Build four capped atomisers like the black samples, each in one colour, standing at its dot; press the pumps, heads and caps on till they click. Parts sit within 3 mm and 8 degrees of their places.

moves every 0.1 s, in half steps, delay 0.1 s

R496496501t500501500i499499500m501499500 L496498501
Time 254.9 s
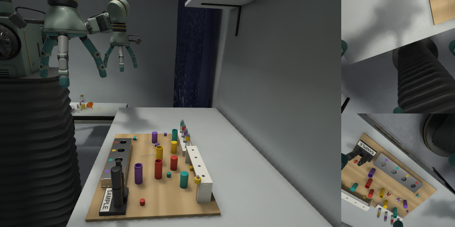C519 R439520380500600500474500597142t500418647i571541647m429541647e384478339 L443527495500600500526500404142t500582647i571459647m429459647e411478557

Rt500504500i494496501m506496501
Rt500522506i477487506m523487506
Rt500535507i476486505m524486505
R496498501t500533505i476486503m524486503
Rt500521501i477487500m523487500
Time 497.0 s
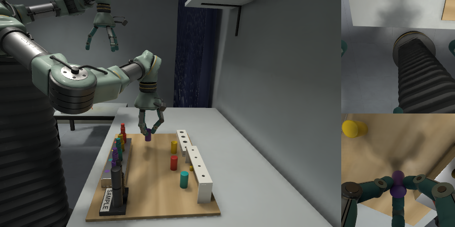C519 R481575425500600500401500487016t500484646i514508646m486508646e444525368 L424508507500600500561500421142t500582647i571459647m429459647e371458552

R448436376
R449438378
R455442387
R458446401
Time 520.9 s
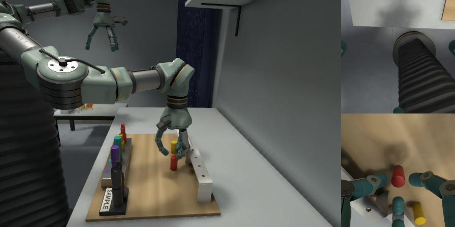C519 R505579396500600500445500584035t500474646i522513646m478513646e443521362 L424508507500600500561500421142t500582647i571459647m429459647e370458552

R498526501
R496516501
R496506501499500498500
hold
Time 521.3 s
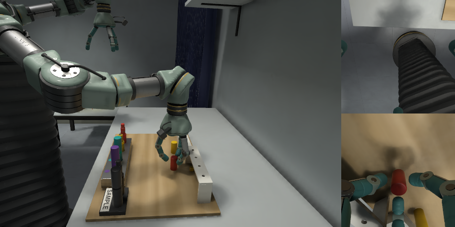C519 R506584397500600500445500584035t500474646i522513646m478513646e442523364 L424508507500600500561500421142t500582647i571459647m429459647e370458552

hold
R496496500
hold
Rt500504500i497498500m503498500
Ri496498500m504498500
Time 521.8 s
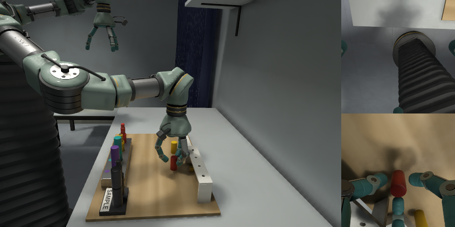C519 R506585397501600500445501584035t500475646i522513646m478513646e442523364 L424508507500600500561500421142t500582647i571459647m429459647e370458552

Rt500504500i496498500m504498500
Rt500504500i496498500m504498500
Rt500504500i496498500m504498500
Rt500504500i496498500m504498500
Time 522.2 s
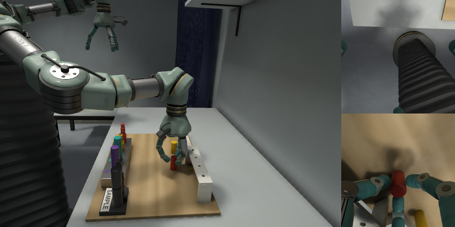C519 R505585397501600500445501584024t500480646i518510647m482510646e442523364 L424508507500600500561500421142t500582647i571459647m429459647e370458552

Rt500504500i496498500m504498500
Rt500502500i499500500m504497500
Rt500505497i493496496m507496496
Rt500511494i485491491m514492491
R496494501t500516492i479488487m519489487
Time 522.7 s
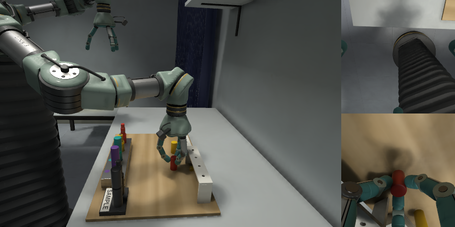C519 R505585397501600500445501584019t500483647i515509647m485509647e442523364 L424508507500600500561500421142t500582647i571459647m429459647e370458552

R489484504i480489488
R479470512m518490489
R454454526t500514493
R428440542
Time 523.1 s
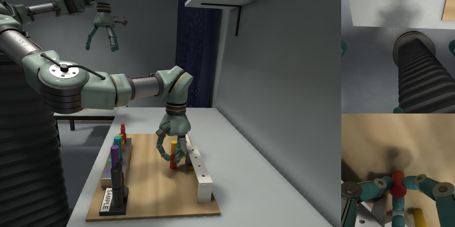C519 R505584397501600500445501584016t500484646i514508646m486508645e442523363 L424508507500600500561500421142t500582647i571459647m429459647e370458552

R404430556
R391426563
R384426566
R382426567
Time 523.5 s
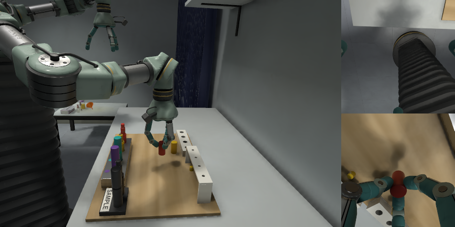C519 R493574405502600500445501584016t500484646i514508646m486508646e440517356 L424508507500600500561500421142t500582647i571459647m429459647e370458552

R383426568
R383426568
R385430568
R388438566e523488527
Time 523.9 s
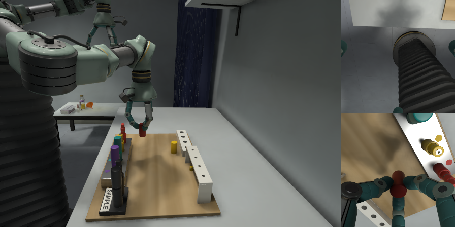C519 R476564415502600500445501584016t500484646i514508646m486508646e441510354 L424508507500600500561500421142t500582647i571459647m429459647e370458552

R407458555e520500531
R430478542
R458492525
hold
